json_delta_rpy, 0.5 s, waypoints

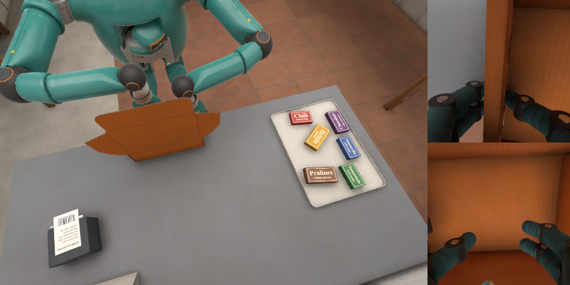R 440 -28 95, 1 0 -100, -1 -100 0, 52, tips 0 -35 145, 12 35 147, -12 32 147. L 451 128 28, 0 12 -99, -1 -99 -12, 3, tips 0 13 142, 12 -7 144, -12 -7 145. Base. Camera 862 90 753, -39 9 -92, 26 96 -1

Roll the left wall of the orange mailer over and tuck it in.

{"right": {"position": {"x": -0.5, "y": -33.0, "z": 50.8}, "rotation": {"roll": 2.2, "pitch": 3.0, "yaw": -13.1}, "grip": 0.42, "thumb": {"thumb_x": 0.0, "thumb_y": -0.1, "thumb_z": 0.1}, "index": {"index_x": 0.0, "index_y": -0.3, "index_z": 0.0}, "middle": {"middle_x": 0.0, "middle_y": 2.4, "middle_z": 0.0}}, "left": {"position": {"x": 10.1, "y": 32.4, "z": -0.1}, "grip": 0.00, "thumb": {"thumb_x": 0.0, "thumb_y": -18.1, "thumb_z": -9.0}, "index": {"index_x": 0.0, "index_y": 17.8, "index_z": -9.7}, "middle": {"middle_x": 0.0, "middle_y": 20.1, "middle_z": -10.8}}, "base": {"forward": 0.0, "left": 0.2, "turn_left": 0.0}}
